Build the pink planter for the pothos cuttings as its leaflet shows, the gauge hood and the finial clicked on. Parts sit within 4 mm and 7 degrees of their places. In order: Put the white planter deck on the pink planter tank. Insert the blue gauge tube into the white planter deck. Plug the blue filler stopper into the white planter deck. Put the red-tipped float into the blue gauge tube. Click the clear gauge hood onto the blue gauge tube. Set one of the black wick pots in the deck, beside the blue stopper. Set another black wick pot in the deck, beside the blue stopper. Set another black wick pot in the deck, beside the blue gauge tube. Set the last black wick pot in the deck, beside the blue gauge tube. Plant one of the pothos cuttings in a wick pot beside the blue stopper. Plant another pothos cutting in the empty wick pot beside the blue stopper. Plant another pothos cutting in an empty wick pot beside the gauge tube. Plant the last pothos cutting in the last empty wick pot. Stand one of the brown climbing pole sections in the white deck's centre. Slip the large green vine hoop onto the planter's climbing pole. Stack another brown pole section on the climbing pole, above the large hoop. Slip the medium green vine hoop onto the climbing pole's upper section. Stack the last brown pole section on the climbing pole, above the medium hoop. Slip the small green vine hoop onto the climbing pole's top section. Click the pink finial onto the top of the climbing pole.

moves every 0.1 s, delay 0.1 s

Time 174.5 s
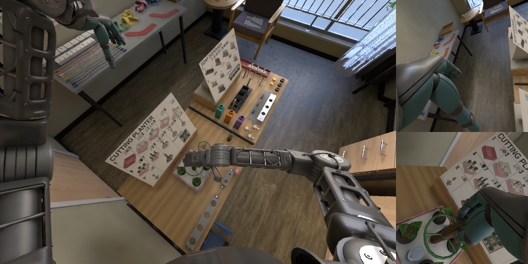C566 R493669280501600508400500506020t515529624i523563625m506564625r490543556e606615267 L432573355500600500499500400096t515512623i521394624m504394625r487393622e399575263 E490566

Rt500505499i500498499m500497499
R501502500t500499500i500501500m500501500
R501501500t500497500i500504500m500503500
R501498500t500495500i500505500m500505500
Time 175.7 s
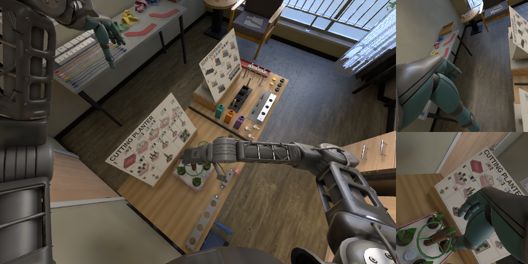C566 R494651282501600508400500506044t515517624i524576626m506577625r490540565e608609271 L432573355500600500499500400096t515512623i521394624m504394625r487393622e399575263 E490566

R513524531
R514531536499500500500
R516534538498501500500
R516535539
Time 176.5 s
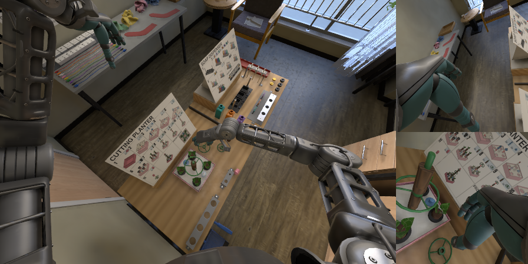C566 R507680313501600503400501506044t515517624i524576626m506577625r490540566e607609270 L432573355500600500499500400096t515512623i521394624m504394625r487393622e399575263 E490566

R508547521499500500500
R505551513499500500500
R503551507499500500500
R501549502
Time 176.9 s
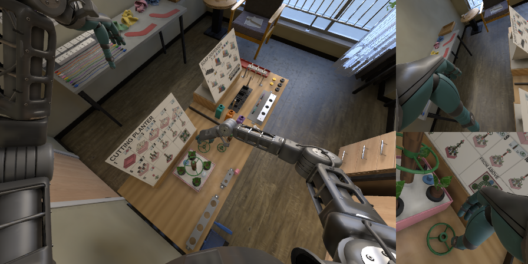C566 R510699319500600501400500506044t515517624i524576626m506577625r490540566e601615270 L432573355500600500499500400096t515512623i521394624m504394625r487393622e399575263 E490566

R500539499
R500528499500500500500
R500514501
R500504501
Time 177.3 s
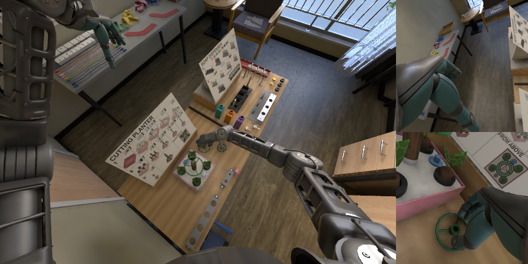C566 R510714319500600500400500506044t515517624i524576626m506577625r490540566e592623268 L432573355500600500499500400096t515512623i521394624m504394625r487393622e399575263 E490566

hold
hold
R499507499500501500500t500505500i500494500m500495500
R498513500
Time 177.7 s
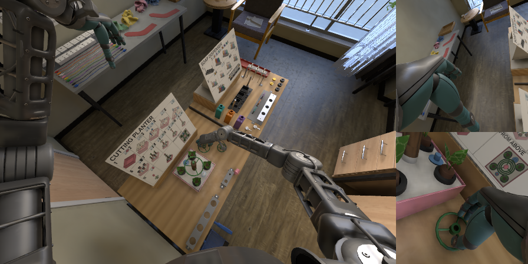C566 R510715319500600500400500506044t515517624i524576626m506576625r490540566e592623268 L432573355500600500499500400096t515512623i521394624m504394625r487393622e399575263 E490566

R498513499500501500500t500505500i500494500m500495500
R500509500t500504500i500494500m500495500
Rt500504500i500494500m500495500
R500501500t500504500i500494500m500495500
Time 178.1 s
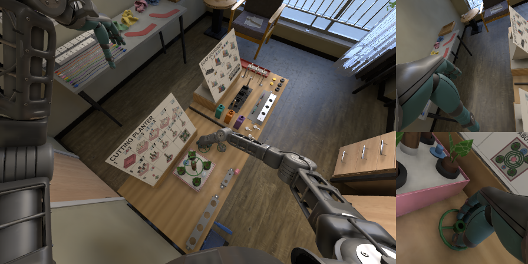C566 R509720319500600500400500508028t515524624i524566626m506568625r490540566e589625267 L432573355500600500499500400096t515512623i521394624m504394625r487393622e399575263 E490566

Rt500504500i500494500m500495500
Rt500504500i500494500m500495500
R500500500t500504500i500493500m500495500
Rt500505500i500493499m500495500
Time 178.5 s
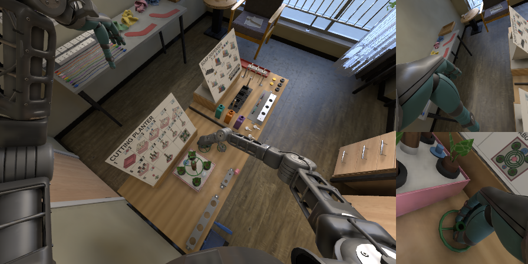C566 R509720319500600500400500508018t515528625i524559626m506562625r490540566e589625267 L432573355500600500499500400096t515512623i521394624m504394625r487393622e399575263 E490566

Rt499500500i500498499m500498500
R500498500t500507498i499496498m500498498
R500490500t501514496i498494498m500495498r500500497e507493504
R500478500t502519494i498491497m500493497
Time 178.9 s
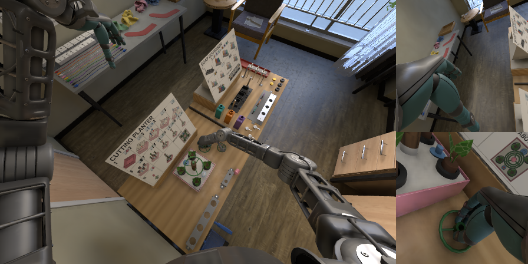C566 R509718319501600500400501507015t515529624i524557626m506561625r490540565e590624268 L432573355500600500499500400096t515512623i521394624m504394625r487393622e399575263 E490566

R500465501r500500497
R500456500i498490496m500491496r500500497
R500450500
R500447500r500500497
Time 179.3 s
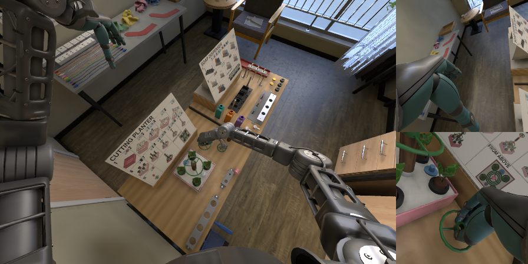C566 R509703319501600500400501508014t515530624i524557626m506561625r490540561e597619269 L432573355500600500499500400096t515512623i521394624m504394625r487393622e399575263 E490566

R500446500
R500446499i498491497r500501497e516478507
R498447496e515478507
R497448493e512481505
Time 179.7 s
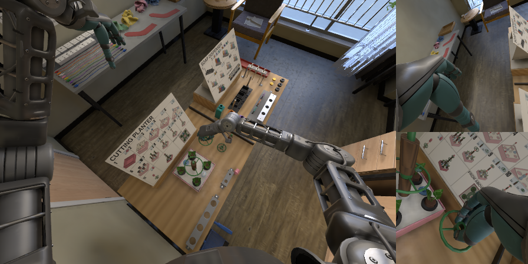C566 R509676319501600501400501508014t515530624i524557626m507561625r490541558e607608272 L432573355500600500499500400096t515512623i521394624m504394625r487393622e399576263 E490566

R494453487t502517495r500501499e510484503
R492460482
R489470475500499500500
R486478468r500501499
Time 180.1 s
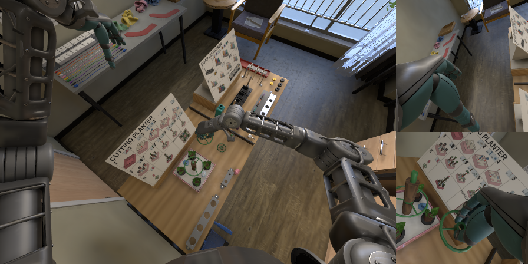C566 R507660313501600501400501508014t515529624i524557626m507561625r490542557e610603273 L432573355500600500499500400096t515512623i521394624m504394625r487393622e399575263 E490566

R483483461
R481484456
R480484454
R481485456499500500500
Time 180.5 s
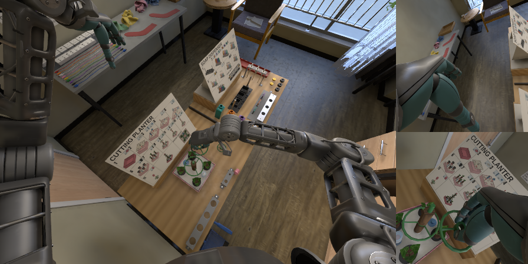C566 R498651293501600501400501507014t515529624i524557626m507561625r490543556e610603273 L432573355500600500499500400096t515512623i521394624m504394625r487393622e399575263 E490566

R484491464
R488499474
R494508485
R498514494
